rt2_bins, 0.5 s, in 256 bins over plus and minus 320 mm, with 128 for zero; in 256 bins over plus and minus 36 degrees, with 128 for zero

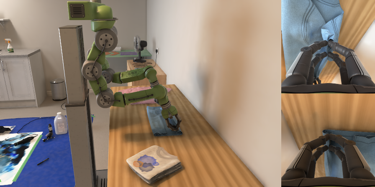R 473 -188 42, 43 -3 -90, -90 6 -43, 0, tips 19 -1 146, 18 8 146, -18 9 147, -18 -7 147. L 453 93 86, 40 -2 -92, 89 27 38, 0, tips 18 5 147, 18 -9 147, -18 -9 147, -18 5 148. Base. Camera 117 -1347 688, 11 93 -34, 99 -12 -1

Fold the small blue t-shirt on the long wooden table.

0 124 128 124 126 100 128 254 128 128 128 128 128 128 128 128 128 128 128 128 120 129 117 111 105 154 255 128 128 128 128 128 128 128 128 128 128 128 128 128 128 128
